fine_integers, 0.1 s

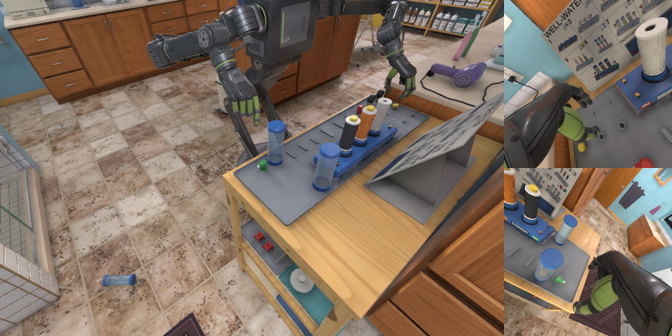R 363 -460 996, 1 1 -100, 100 -1 1, 52, tips 15 1 124, 15 92 126, 6 44 75, -10 40 66, -22 39 60. L 514 170 910, 5 0 -100, -100 2 -5, 47, tips 15 -16 125, 24 -77 126, 6 -78 126, -10 -40 66, -21 -39 60. Base. Camera 862 -816 1379, -57 42 -70, 62 78 -3
36266,-45989,99565,-22288,-22134,-195,5164,1510,134,12431,1491,9205,12565,593,4392,7456,-994,4026,6598,-2171,3909,5982,51414,16968,91013,-21783,22201,-555,4665,1455,-1590,12470,2367,-7734,12553,620,-7775,12583,-982,-3990,6600,-2087,-3950,5951,0,0,0

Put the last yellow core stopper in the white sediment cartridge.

36260,-45991,99547,-22291,-22124,-183,5171,1532,123,12449,1496,9201,12568,592,4376,7538,-999,4052,6530,-2152,3911,5994,50709,21475,88630,-21797,22201,-537,4674,1462,-1600,12471,2364,-7740,12551,613,-7865,12568,-993,-4054,6498,-2133,-3956,5897,-1,-4,1
